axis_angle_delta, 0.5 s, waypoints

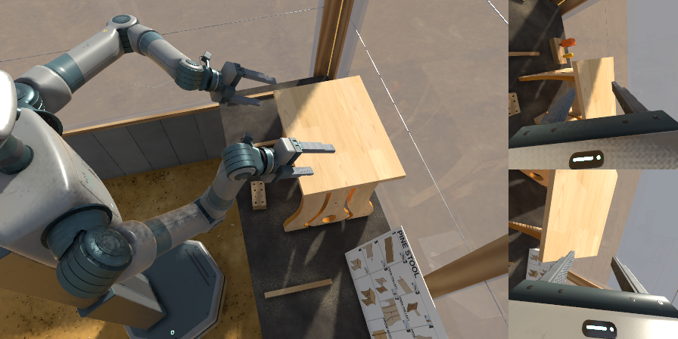R 646 -277 1295, 82 -24 -52, 50 -13 85, 90. L 695 37 1260, 78 -32 -54, 50 -21 84, 90. Base. Camera 255 -568 2099, 25 41 -88, 80 -59 -5

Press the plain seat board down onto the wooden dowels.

done
